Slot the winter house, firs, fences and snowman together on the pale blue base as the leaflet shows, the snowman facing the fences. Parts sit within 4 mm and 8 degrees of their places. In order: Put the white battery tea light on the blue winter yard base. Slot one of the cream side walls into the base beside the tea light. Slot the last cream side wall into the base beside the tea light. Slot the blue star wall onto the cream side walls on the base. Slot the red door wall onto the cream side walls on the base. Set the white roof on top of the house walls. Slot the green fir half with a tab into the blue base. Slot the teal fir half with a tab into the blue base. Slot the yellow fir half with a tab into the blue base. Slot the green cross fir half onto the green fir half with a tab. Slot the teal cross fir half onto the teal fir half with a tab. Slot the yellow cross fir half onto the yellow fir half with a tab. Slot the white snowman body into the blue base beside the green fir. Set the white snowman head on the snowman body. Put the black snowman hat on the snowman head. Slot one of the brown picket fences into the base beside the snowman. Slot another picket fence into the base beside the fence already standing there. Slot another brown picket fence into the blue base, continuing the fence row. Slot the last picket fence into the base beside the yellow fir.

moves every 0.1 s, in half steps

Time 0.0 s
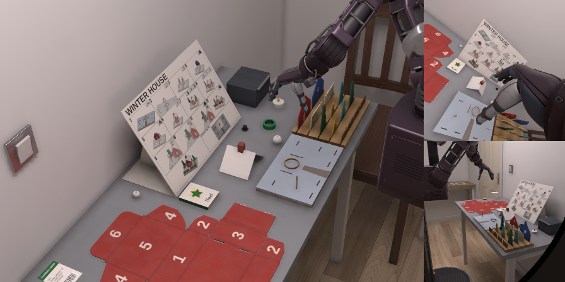C540 R537739564500600500420500560081t513490603i518589604m503590605r489590602l476588586e604673593

R500500498
hold
Ri501500500r500491501l500498501
Rm501500500r500464495l502480506
Ri502500500m502500500r502447473l505455497
Rr502458456l506449473
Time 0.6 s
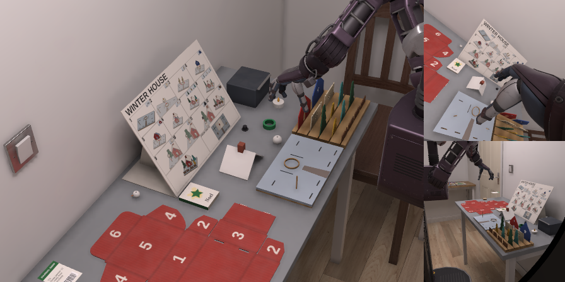C540 R537739564500600500420500560081t513490603i519589604m504590605r489552595l478564591e604673594

Rr502481463l503469461
Rl502491469
Rl500500489
Rt500501500i500499500m500499500r500501496l501500495
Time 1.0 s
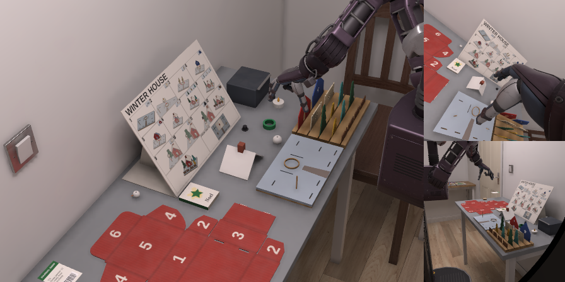C540 R537739564500600500420500560081t513489603i520589604m505590605r491533559l482533552e604673594

R500502502t500512501i500485501m500488500
R500506510t500512501
R499516528t500514501i500488500m500488500
R500526547t500506500i500496500
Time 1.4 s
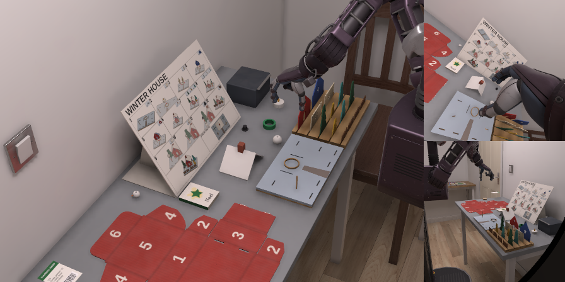C540 R537740567500600500420500560061t513502605i520574605m505578605r491534555l482533550e605674596

R503536569500502500500t500506500i500497500m500495500
R506544586502502500500t500502500i500499500m500499500
R506550596502504500500t500511500i500495500m500495500r500500499e532544554
R506554600502504502500t500501500i500499500m500499500r500499500e533552556
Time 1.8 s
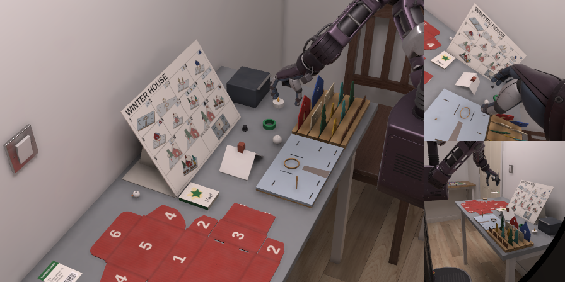C540 R538749584500600500421500561051t513509605i520571605m505573605r492534555l482533550e610682606

R504552600502504502500t500511499i500494500m500494499r500500499l500500499e534568562
R504552602t500497500i500501500m500499500r500500501l500500501e535576560
R505554604502504500500t500496500l500500501e537584557
R505554602504504503500e539586549
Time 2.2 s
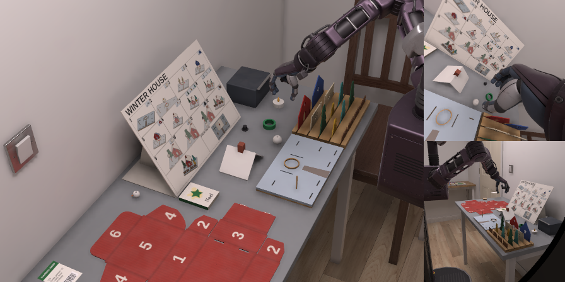C540 R539760605499600500422499563046t513511605i520569605m505570605r492534556l482533550e617697618

R506552600504506503500m500501500e536578538
R506552600e532566528
R505552602502504500500e529564523
R505552602502504502500
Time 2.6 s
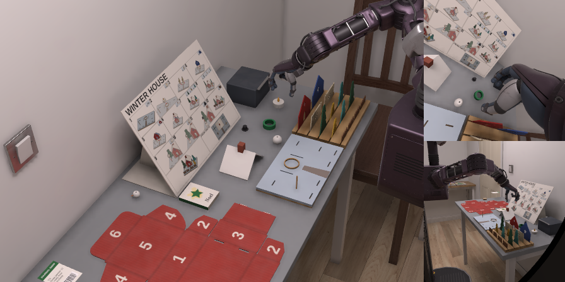C540 R540771627498600502424498565050t513508605i520570605m505571605r492534556l482533550e624711625

R505552602502504502500
R506554600504504503500
R504556600504504503500
R504556598502504502500e491546507
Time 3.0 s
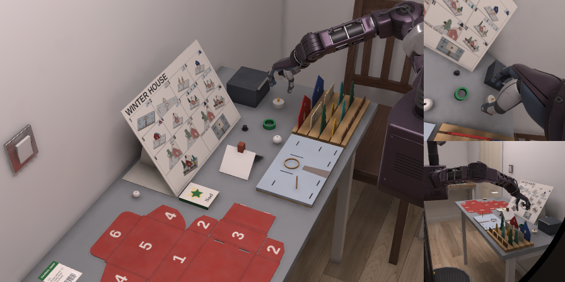C540 R542782648497600503426496567050t513508605i520570605m505571605r492534556l482533550e625720627

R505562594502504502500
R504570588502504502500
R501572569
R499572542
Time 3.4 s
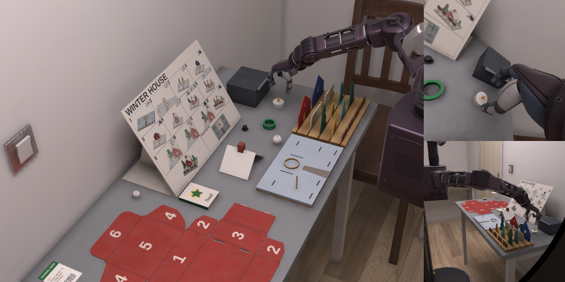C540 R543797666497600503427496569050t513508605i520570605m505571605r492534556l482533550e621729627

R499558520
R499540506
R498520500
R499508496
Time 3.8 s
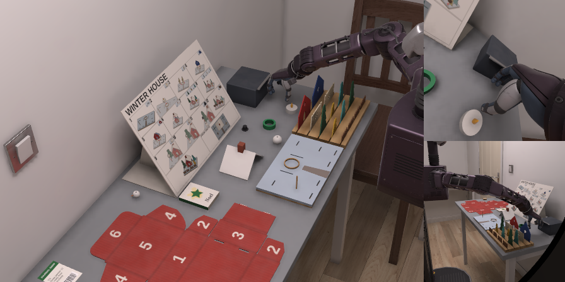C540 R543806669496600503427495569050t513508605i520570605m505571605r492534556l482533550e617735627

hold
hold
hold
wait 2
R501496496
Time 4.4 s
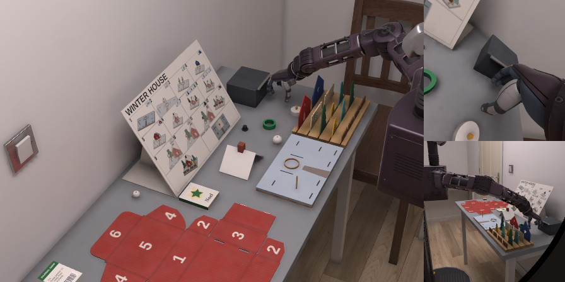C540 R543807669496600503427495569050t513508605i520570605m505571605r492534556l482533550e617735627

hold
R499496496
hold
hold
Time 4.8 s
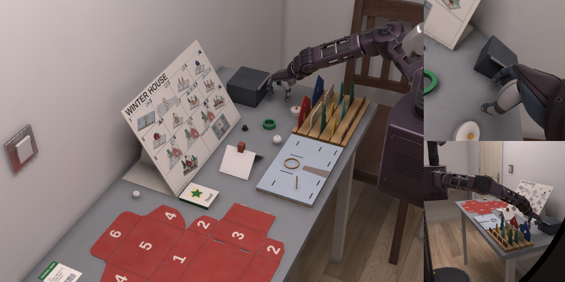C540 R543806669496600503427495569050t513508605i520570605m505571605r492534556l482533550e617735627

hold
R502490498
R502482498
R501466496e506480503
R501456496e506474501
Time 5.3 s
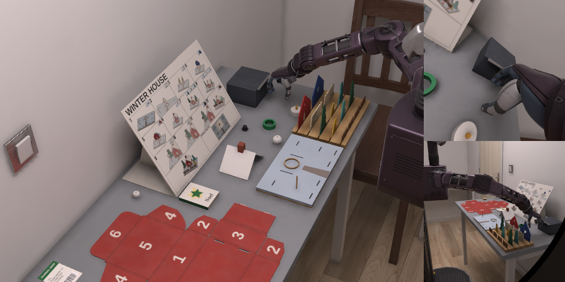C540 R543803669496600503427495569050t513508605i520570605m505571605r492534556l482533550e618733627

R500456498
R502468498
R500480498
hold
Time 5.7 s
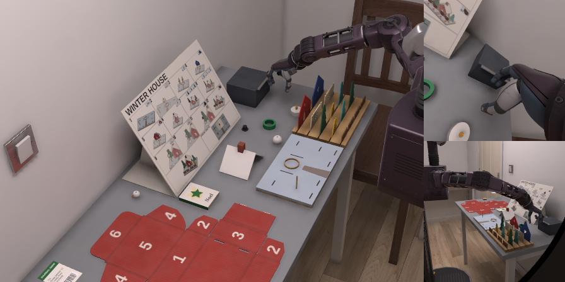C540 R543796669496600503427495569050t513508605i520570605m505571605r492534556l482533550e620729627

hold
hold
R501498496
B500499500
B503492499
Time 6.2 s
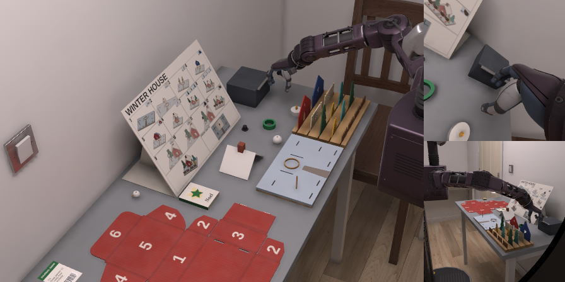C540 R543796669496600503427495569050t513508605i520570605m505571605r492534556l482533550e620729627

B507479498
B510466497
B511460497
B511463497
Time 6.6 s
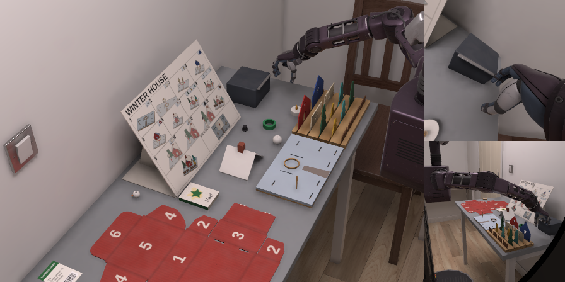C540 R550797684496600503428495569050t513508605i520570605m505571605r492534556l482533550e625729639

B508474497
B504489499
hold
hold
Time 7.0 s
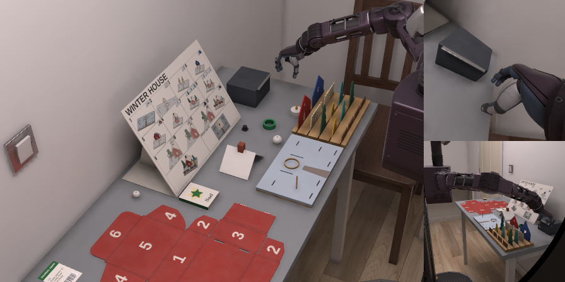C540 R551796688496600504428495569050t513508605i520570605m505571605r492534556l482533550e628729646

hold
hold
hold
hold
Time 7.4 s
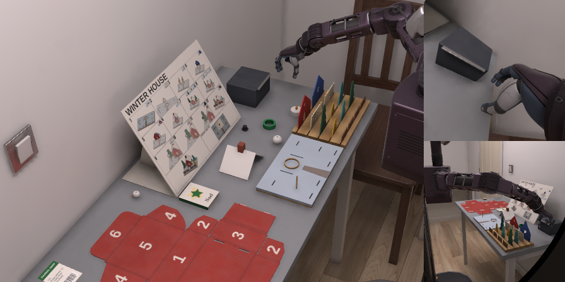C540 R551796689496600503428495570050t513508605i520570605m505571605r492534556l482533550e628729646

hold
R502496488500498500500
R503496482500494500500
R504496476500486500500
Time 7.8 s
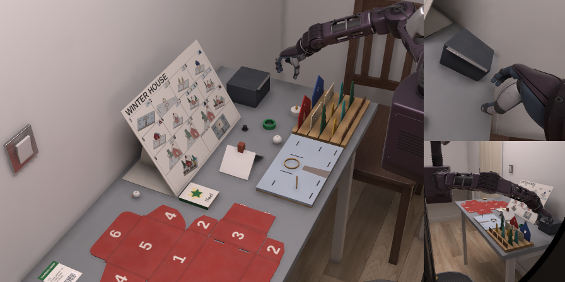C540 R552796686496600503426495567050t513508605i520570605m505571605r492534556l482533550e629729646

R505496472500478500500
R505496470500470500500
R505496470500464500500
R505496470500460500500
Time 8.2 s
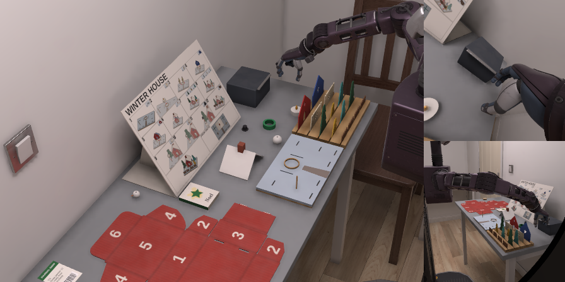C540 R553796681496600502413495550050t513508605i520570605m505571605r492534556l482533550e633729646

R505496470500458500500
R505496470500458500500
R505496470500460500500
R503494472500460500500
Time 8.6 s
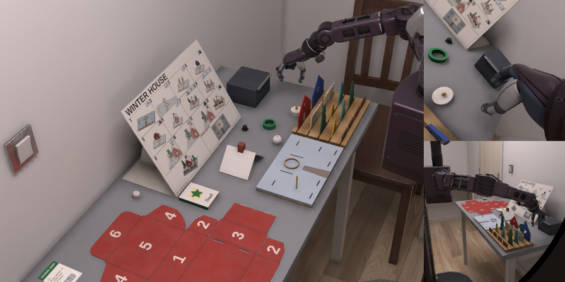C540 R553795675495600501403495523050t513508605i520570605m505571605r492534556l482533550e636731646

R505496472500458500500
R505496470500458500500
R505498470502458500500
R503498470502458500500
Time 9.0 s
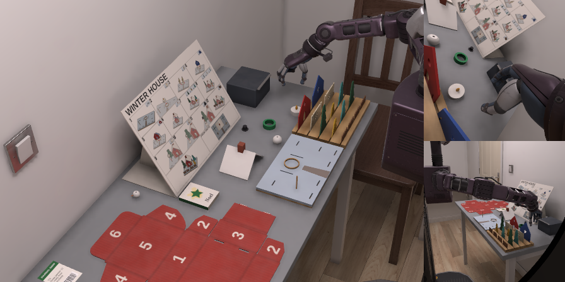C540 R554794670495600500400495494050t513508605i520570605m505571605r492534556l482533550e637735646

R503498470500460500500e492508501
R503500470500460500500e492506499
R505500470500460500500e488506500
R505504470500458500500
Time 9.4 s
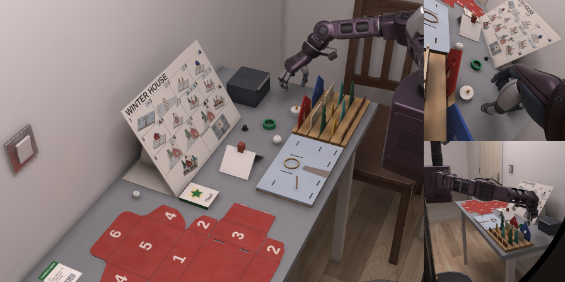C540 R555795664495600498406495467050t513508605i520570605m505571605r492534556l482533550e636736646

R505506472500458500500
R505508472500460500500
R504510474500460500500
R504514476500462500500
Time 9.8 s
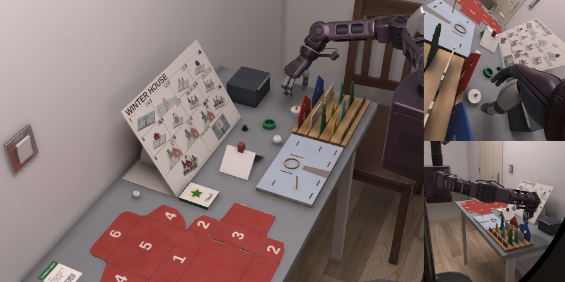C540 R556797659495600497419494441050t513508605i520570605m505571605r492534556l482533550e632739646

R502520478500464500500
R501530482500472500500
R500540488500482500500
R501538492
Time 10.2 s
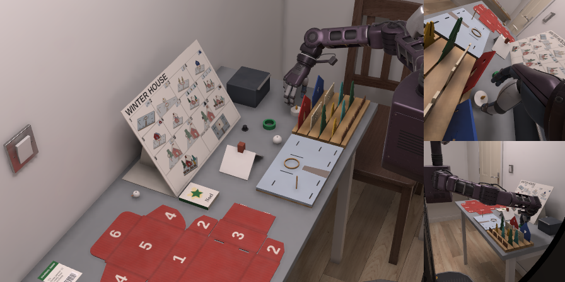C540 R556804657496600496431494428050t513508605i520570605m505571605r492534556l482533550e627743645

R503530496
hold
R500504498
hold
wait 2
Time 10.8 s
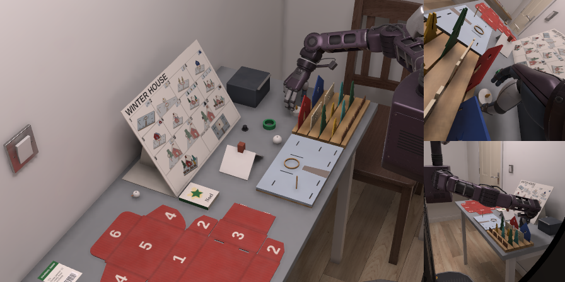C540 R556807656496600496431494428050t513508605i520570605m505571605r492534556l482533550e626745645

R500504500500498498500
R500512500
R500524500
R502528498
